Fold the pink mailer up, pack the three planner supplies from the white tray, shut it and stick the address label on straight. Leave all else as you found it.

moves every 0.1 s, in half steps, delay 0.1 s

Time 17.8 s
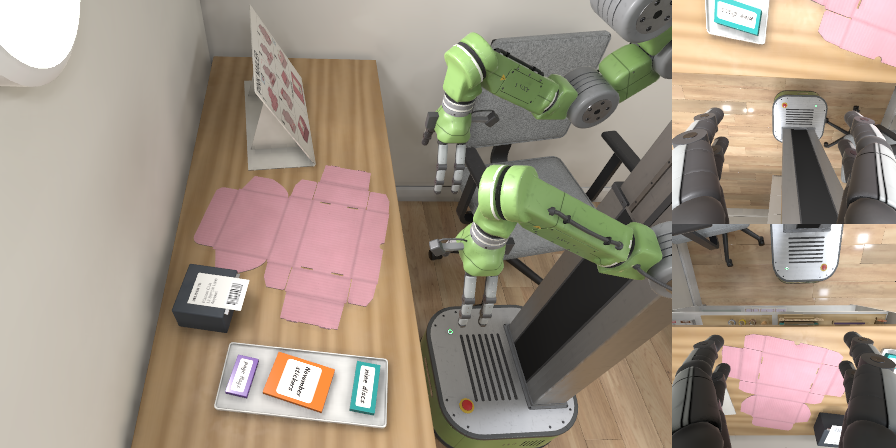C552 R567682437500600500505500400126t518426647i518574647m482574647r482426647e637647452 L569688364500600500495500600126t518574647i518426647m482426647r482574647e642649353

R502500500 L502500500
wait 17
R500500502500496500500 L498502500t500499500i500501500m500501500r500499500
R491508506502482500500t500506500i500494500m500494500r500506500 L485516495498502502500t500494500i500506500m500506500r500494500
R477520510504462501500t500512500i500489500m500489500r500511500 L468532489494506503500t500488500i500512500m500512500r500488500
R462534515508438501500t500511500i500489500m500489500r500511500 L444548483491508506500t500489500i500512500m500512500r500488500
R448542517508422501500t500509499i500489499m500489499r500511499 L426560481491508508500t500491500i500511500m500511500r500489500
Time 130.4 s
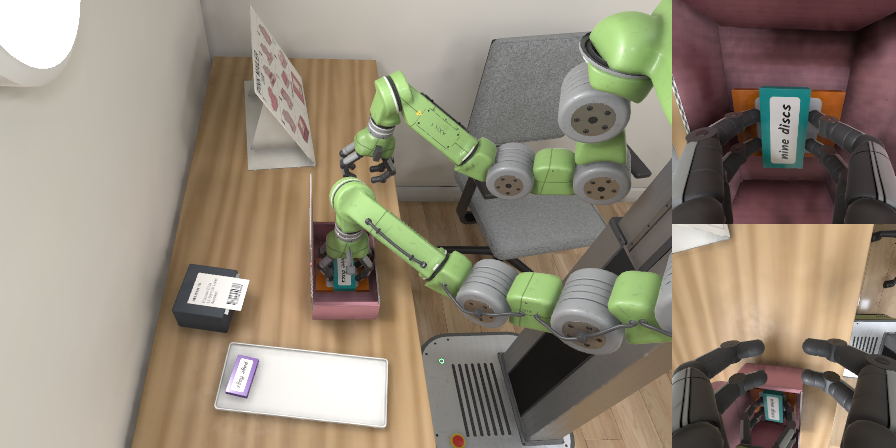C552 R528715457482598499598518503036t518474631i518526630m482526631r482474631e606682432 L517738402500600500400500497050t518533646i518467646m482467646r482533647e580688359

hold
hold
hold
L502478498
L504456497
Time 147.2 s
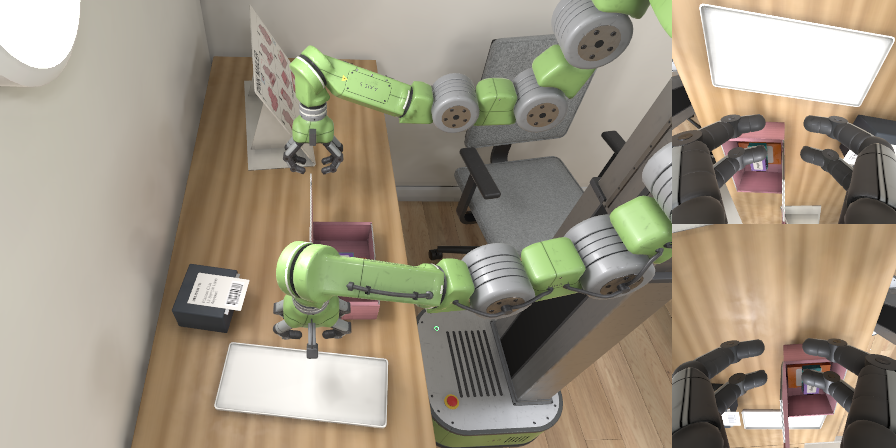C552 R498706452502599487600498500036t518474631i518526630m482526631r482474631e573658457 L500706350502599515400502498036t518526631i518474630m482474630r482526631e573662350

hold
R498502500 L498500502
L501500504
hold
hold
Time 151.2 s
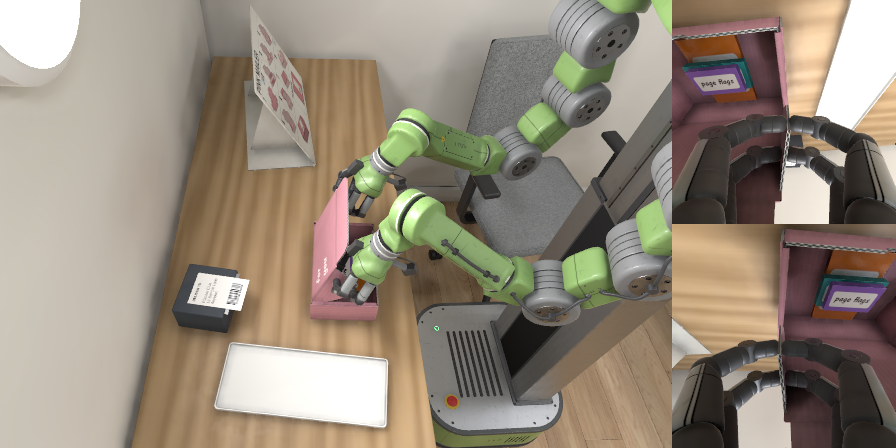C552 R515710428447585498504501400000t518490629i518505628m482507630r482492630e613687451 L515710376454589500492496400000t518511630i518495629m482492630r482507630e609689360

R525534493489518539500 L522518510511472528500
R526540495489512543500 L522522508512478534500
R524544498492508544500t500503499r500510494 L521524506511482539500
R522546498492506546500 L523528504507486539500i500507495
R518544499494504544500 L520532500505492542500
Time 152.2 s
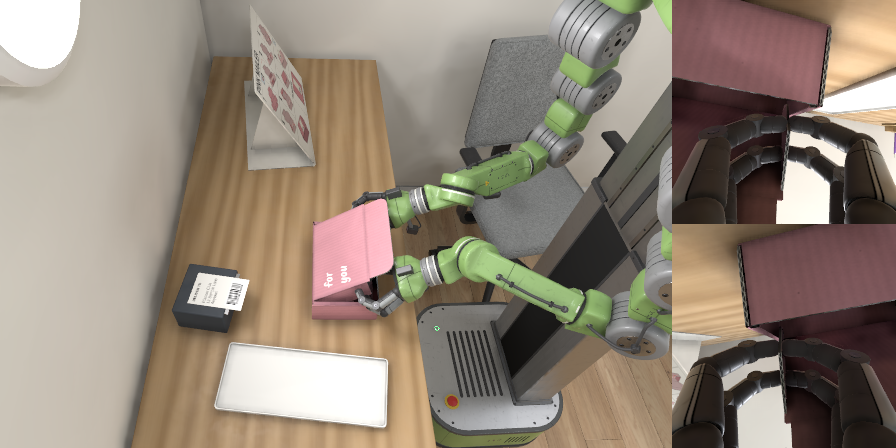C552 R522722427411546500493486401000t518490629i518505629m482507630r482492630e643690466 L523722378412547496513515402000t518510630i518495628m482493631r482508631e647693347

Rr500511494 L502500500
R498498500500500498500t500503499i500495497m500493496r500508496 L500496498498500498500t500497499i500505497m500507496r500491495
R494486503505496485500t500501500i500498499m500497499r500503499 L495484495493502485500t500499500i500502499m500503499r500497499
R489474504513490469500t500499500i500501500m500501500r500499500 L489472494488508470500t500501500i500499500m500499500r500501500
R485470505516488463500i500502500 L485470495487512464500t500501500r500502500
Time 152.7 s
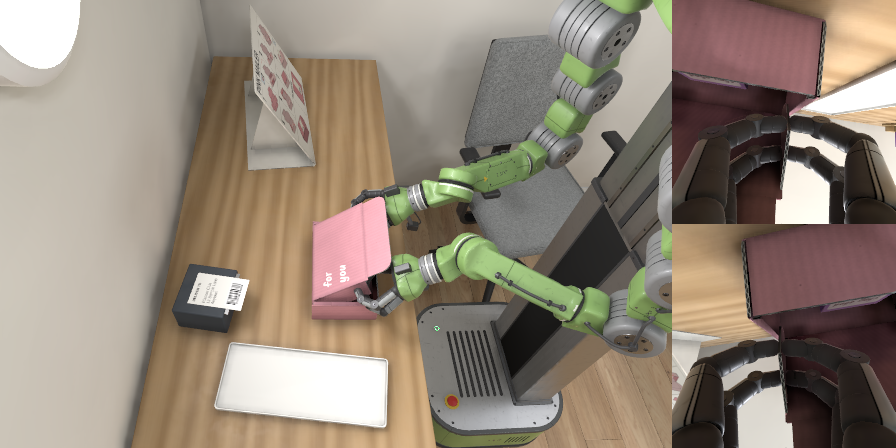C552 R521720427415553500494490401000t518489630i518505629m482508630r482492630e642690465 L522720378415553495512510401000t518511630i518495628m482492631r482507631e646693348

R484472503514486467500i500501500m500499500 L485472497490514465500t500500499i500500499m500501499r500500499
R488480502508490476500i500501500m500500499 L489480498493510475500t500500499i500499500m500500499r500500499
R496484501503494485500t500498500i500502500m500502500r500498500 L498486498495506485500t500503499i500496500m500497499r500504499
R518474501503498493500t500490502i500511501m500511500r500490500 L518474501t500511500i500488501m500487499r500513499
R541458501t500483500i500517501m500517500r500482499 L541458501t500518502i500482502m500483500r500519499
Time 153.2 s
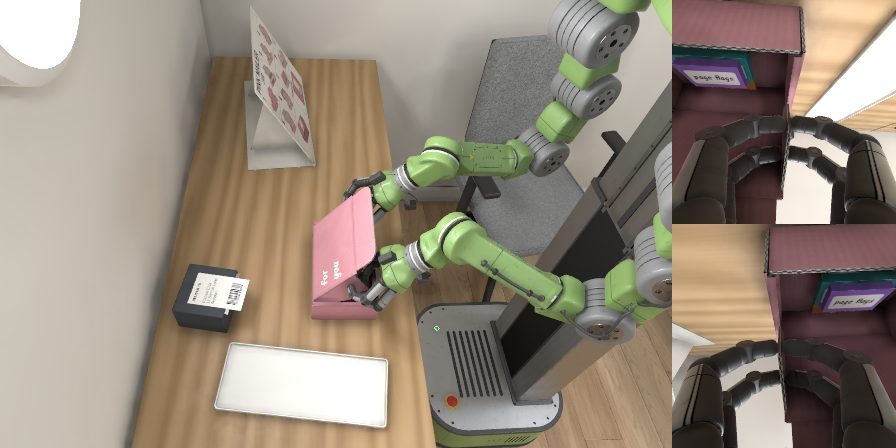C552 R519715428429570498502499400004t518487630i518507629m482509630r482490630e633690458 L520715377429570498504501400005t518514629i518493628m482490630r482511631e635694354

R553450501t500481500i500521501m500519500r500479500 L553450501t500513501i500484502r500515500
R550452507t500489500i500516501m500515500 L553450501496502499500t500504500r500508500
R534466543r500493501 L545452504472514493500i500495501r500502500
R519484582501500496500 L538454507447528485500t500498500
R506494601501500482500t500501500i500502500m500501500 L532454510433536479500r500499500
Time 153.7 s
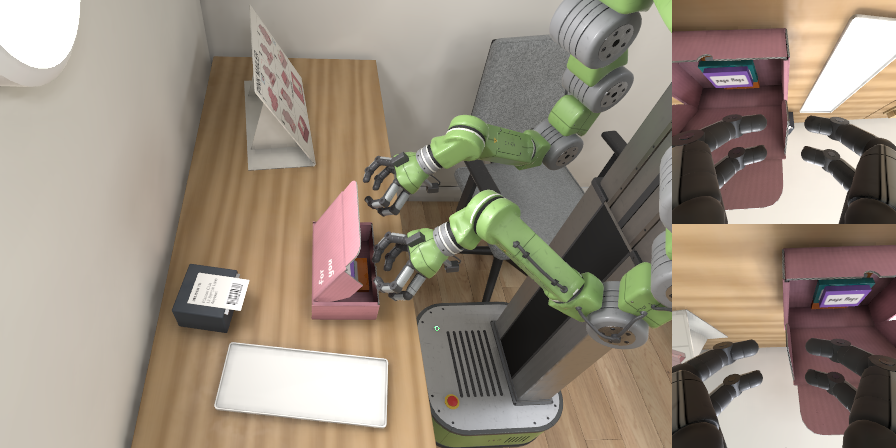C552 R531704437430571498502499400046t518468631i518530631m482531630r482469631e642687461 L534701378432573491493482402035t518526630i518475631m482474631r482527630e637692352

R498498604502500465500 L527454513433538477500i500499500
R489502599504500453500 L512452520436540473500
R476506594505500446500 L497454527438540470500
R449510576502500445500 L481458532439538468500
R427516556502500445500 L472466536443538465500
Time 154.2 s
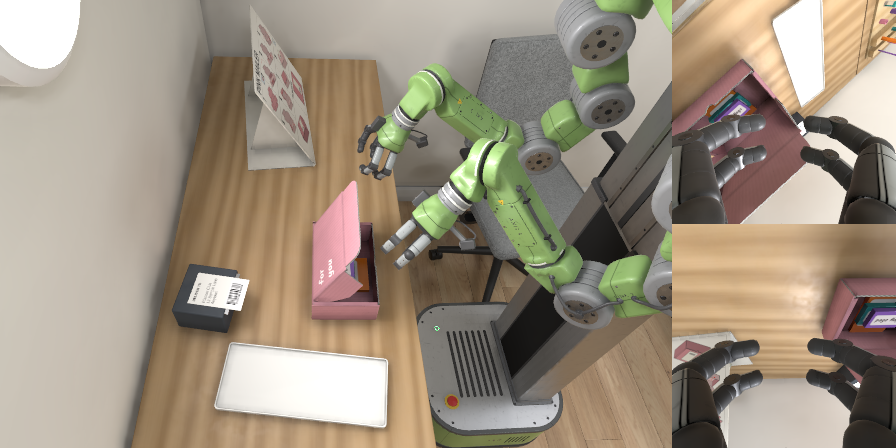C552 R528706460459591499503500400046t518469631i518531631m482531630r482469631e626685455 L537690382441576472456442432036t518526630i518474631m482474631r482526630e625687359

R413518538502500445500 L468468536447538463500
R411518526503500449500 L469470534451538462500
R439510513504500465500 L469470532452538460500
R478502502 L469470532452540458500
R502498498 L483476521466528468500
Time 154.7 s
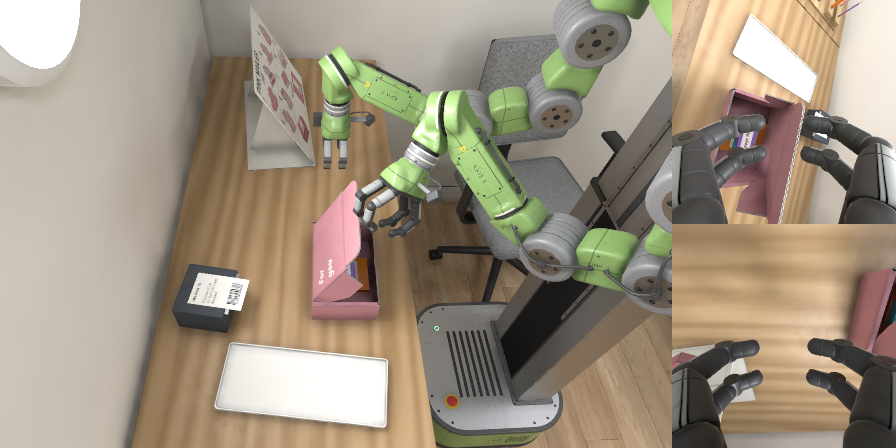C552 R509711468501600500503500400046t518469631i518531631m482531630r482469631e583669459 L527681392458576451416447489036t518526630i518474631m482474631r482526630e606667377

L499488508485512486500
L504496499498504498500
R502498498500500500500
hold
hold
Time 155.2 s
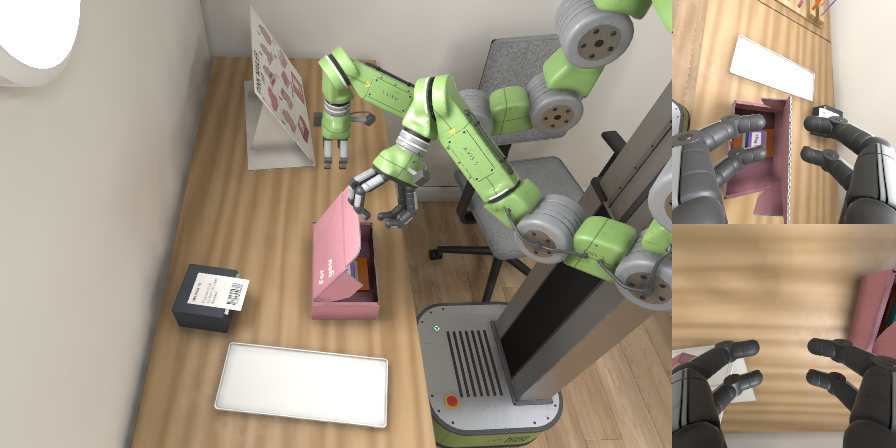C552 R510710468500600500503500400046t518469631i518531631m482531630r482469631e584669459 L527679393459576449413451498036t518526630i518474631m482474631r482526630e604664378

hold
hold
R506496497 L506498497
hold
hold
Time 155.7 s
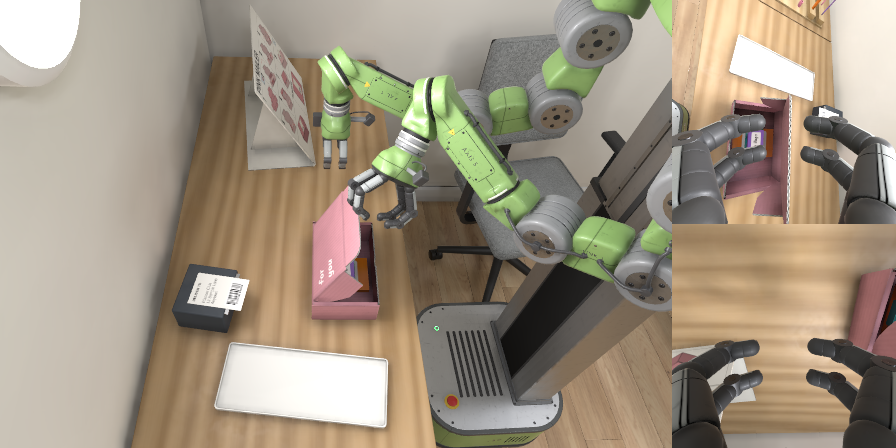C552 R510710468500600500503500400046t518469631i518531631m482531630r482469631e584669459 L527680393459576449413451498036t518526630i518474631m482474631r482526630e604664378

hold
L484508489t500499500i500501500m500501500r500499500
R502498500 L470518479500502498500t500495500i500505500m500505500r500495500
L471528473
L481536471502502500500t500496500i500505500m500505500r500495500
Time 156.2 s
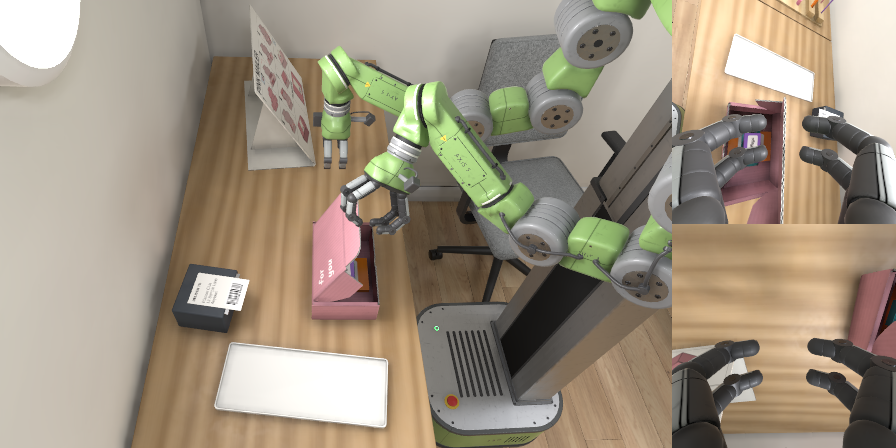C552 R510710468500600500503500400046t518469631i518531631m482531630r482469631e584669459 L521683390460576449412452498029t518522630i518477631m482477631r482523630e602667378

L487542472t500498500i500504500m500504500r500496500
L491540473500502500500t500498500i500505500m500505500r500495500
L495524483500502500500t500498500i500505500m500505500r500495500
Lt500497500i500505500m500505500r500495500
Lt500496500i500505500m500505500r500495500
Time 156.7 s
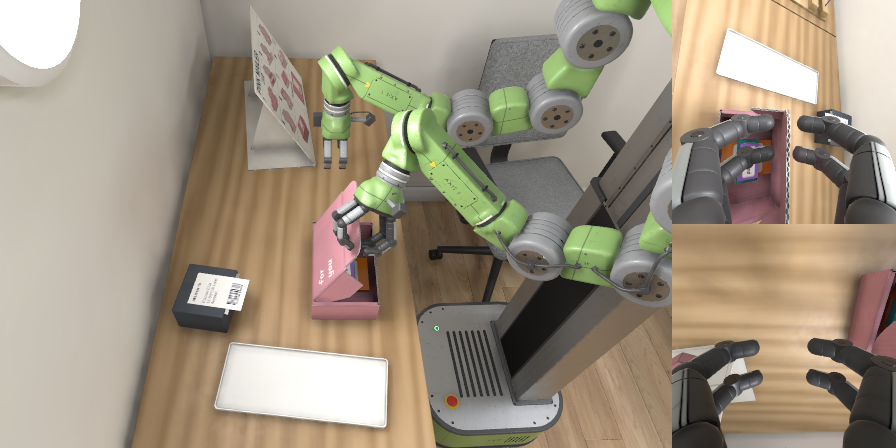C552 R510710468500600500503500400046t518469631i518531631m482531630r482469631e584669459 L519691385460577450412453499020t518519630i518483631m482483631r482517630e603672375

Lt500496500i500505500m500505500r500495500
Lt500496500i500505500m500505500r500495500
Lt500496500i500505500m500505500r500495500
Lt500496500i500505500m500505500r500495500
Lt500496500i500505500m500505500r500501500
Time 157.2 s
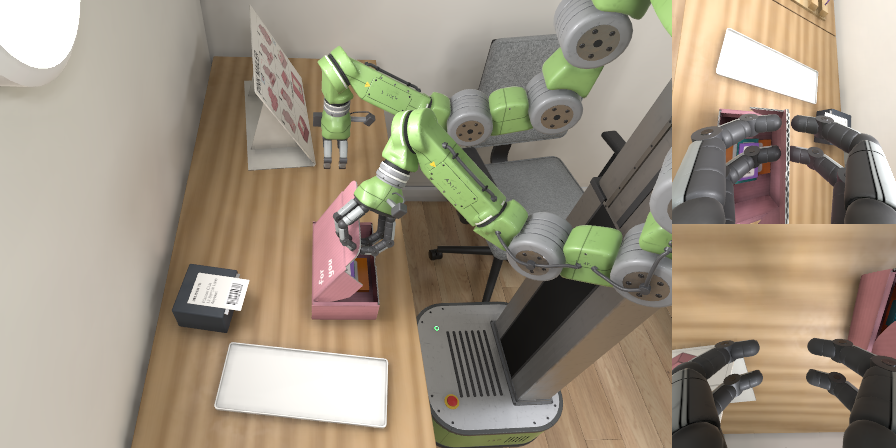C552 R510710468500600500503500400046t518469631i518531631m482531630r482469631e584669459 L519691385460576450412453499006t518513631i518491631m482491631r482510631e603672375

Lt500496500i500505500m500505500r500501500
Lt500496500
Lt500500499i500501499m500501499r500498499
Lt500493495i500511492m500511492r500487493
Lt500486489i500520483m500521483r500477484
Lt500482486i500526477m500526477r500473478
